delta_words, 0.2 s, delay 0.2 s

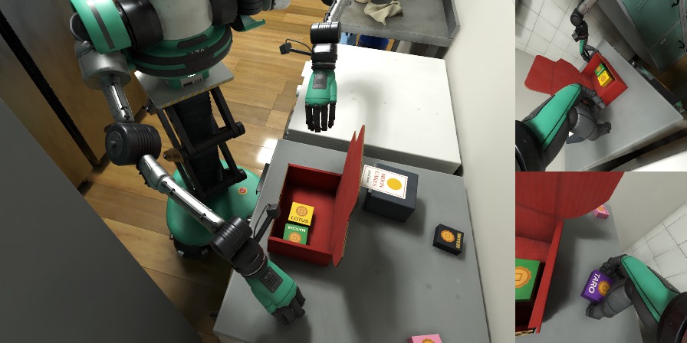R 54 702 197, 5 100 7, 76 0 -65, 78, tips 15 0 125, 21 93 125, 4 93 126, -13 94 121, -27 94 108. L 162 571 614, 19 98 -5, 28 -1 96, 28, tips 15 -25 125, 21 -68 125, 4 -68 125, -13 -69 122, -27 -71 109. Base. Camera 720, 0 79 61, 100 0 0

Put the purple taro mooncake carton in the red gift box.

R right 0 tipaway 0 close 9t500504500i500495500m500495500r500495500l500494502 L right 0 close 1i500500499m500500500r500499500l500501500 B500500500
